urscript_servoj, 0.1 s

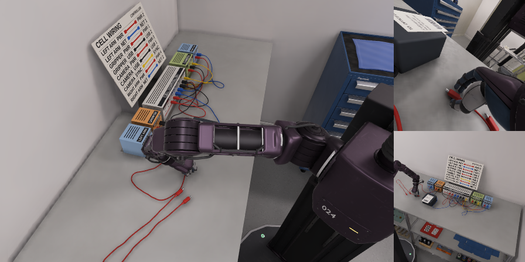R joints 105 36 137 84 23 63 -21, 204 -489 16, -14 -12 -98, -63 77 0, 22, tips 12 22 104, 20 57 105, 5 56 106, -8 34 56, -18 33 50. Torso joints 685. Base. Camera 548 -50 831, -46 -50 -73, -74 68 0
servoj([1.8312, 0.6287, 2.3974, 1.4610, 0.4041, 1.1064, -0.3589])
rq_move(186)
set_thumb([0.012, 0.022, 0.104])
set_index([0.020, 0.057, 0.105])
set_middle([0.005, 0.056, 0.106])
set_ring([-0.008, 0.034, 0.056])
set_little([-0.018, 0.033, 0.050])
set_torso([0.685])
set_base([0.000, 0.000, 0.0000])

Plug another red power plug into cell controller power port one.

servoj([1.8267, 0.6293, 2.4008, 1.4561, 0.4053, 1.1076, -0.3568])
rq_move(206)
set_thumb([0.012, 0.025, 0.104])
set_index([0.020, 0.053, 0.105])
set_middle([0.005, 0.051, 0.105])
set_ring([-0.009, 0.034, 0.055])
set_base([0.000, 0.000, 0.0001])
